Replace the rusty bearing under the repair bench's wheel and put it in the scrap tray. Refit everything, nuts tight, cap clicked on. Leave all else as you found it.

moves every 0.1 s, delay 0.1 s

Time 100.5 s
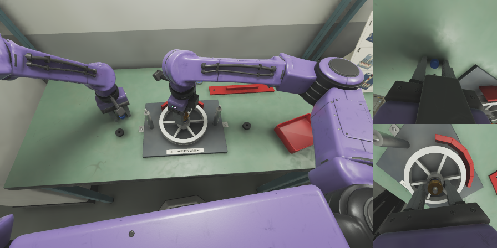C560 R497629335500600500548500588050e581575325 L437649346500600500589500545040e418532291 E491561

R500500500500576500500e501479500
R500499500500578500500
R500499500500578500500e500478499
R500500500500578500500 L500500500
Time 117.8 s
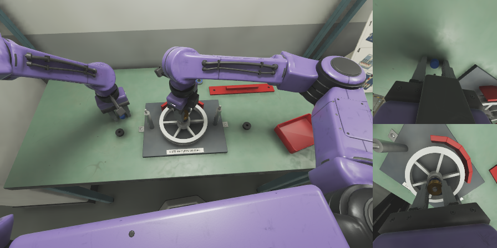C560 R498627335500600500540500591034e581575325 L437649346500600500589500545040e418532292 E491561

hold
hold
hold
R500486499 L500486500
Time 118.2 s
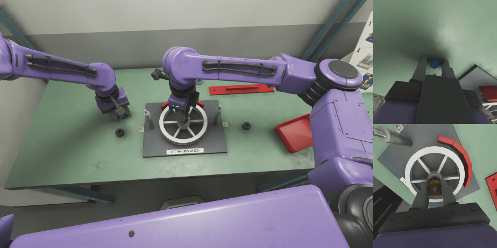C560 R498627335500600500535500594034e581576324 L437649346500600500589500545040e418532292 E491561

R501472500 L501470500
R506461501500502500500 L507451498e498475478
R515458504500503500500 L516440496500500500525e502470474
R533464510500507500500 L531437493e510469474
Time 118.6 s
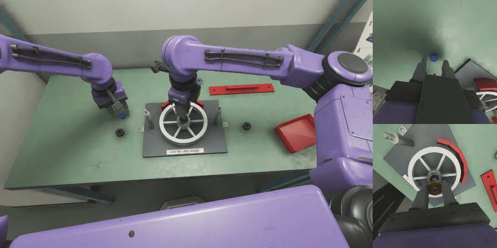C560 R499617336500600500537500593034e583569324 L439635345500600500589500545046e418525286 E491561

R552473516500510500500 L547440491e520470477
R568486521500513500500 L561450488e529475483
R577496524500515500500 L571460487e536480488
R579508525500517500500 L577471485e540486494
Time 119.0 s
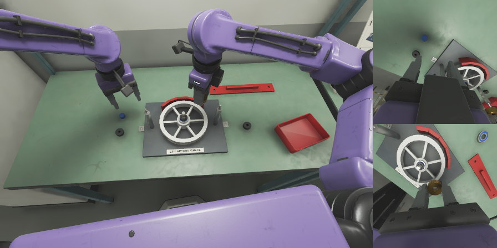C560 R515610341499600500547500588034e593565320 L453619343500600500589500545065e423517280 E491561

R578519524499518499500 L580481485e544492498
R573533523500519499500 L580493484e547499502
R568544521500519499500 L579505484e548505506
R558555518500518499500 L569519486e545512510
